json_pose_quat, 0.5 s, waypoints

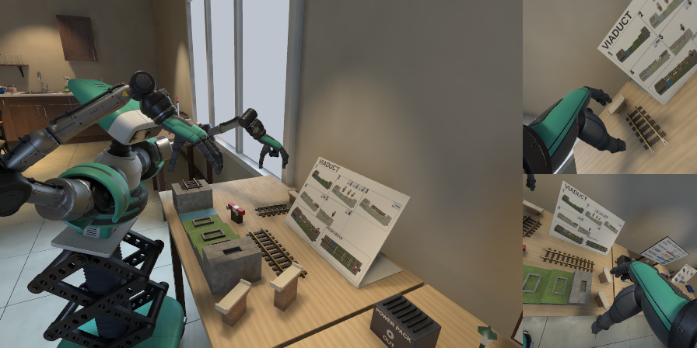R 401 -282 355, 0 0 -100, 100 0 0, 96, tips 15 -12 123, 21 106 124, 4 106 125, -13 107 122, -28 104 102. L 641 154 215, -2 8 -100, -99 -13 1, 82, tips 15 0 125, 24 -95 126, 6 -98 125, -10 -40 66, -22 -39 59. Base. Camera 526 -975 594, 6 94 -35, 100 -5 2
{"right": {"position": [0.401, -0.282, 0.355], "rotation": [0.000, 0.707, 0.707, 0.000], "gripper": 0.096, "thumb": [0.015, -0.012, 0.123], "index": [0.021, 0.106, 0.124], "middle": [0.004, 0.106, 0.125], "ring": [-0.013, 0.107, 0.122], "little": [-0.028, 0.104, 0.102]}, "left": {"position": [0.641, 0.154, 0.215], "rotation": [0.024, -0.750, 0.660, 0.034], "gripper": 0.082, "thumb": [0.015, 0.000, 0.125], "index": [0.024, -0.095, 0.126], "middle": [0.006, -0.098, 0.125], "ring": [-0.010, -0.040, 0.066], "little": [-0.022, -0.039, 0.059]}, "base": [0.000, 0.000, 0.000]}

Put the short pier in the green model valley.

{"right": {"position": [0.401, -0.282, 0.356]}, "left": {"position": [0.733, 0.200, 0.146], "rotation": [0.070, -0.799, 0.589, 0.098], "gripper": 0.055, "thumb": [0.015, -0.013, 0.124], "index": [0.024, -0.082, 0.125], "middle": [0.006, -0.082, 0.125], "ring": [-0.010, -0.040, 0.065], "little": [-0.021, -0.039, 0.060]}}
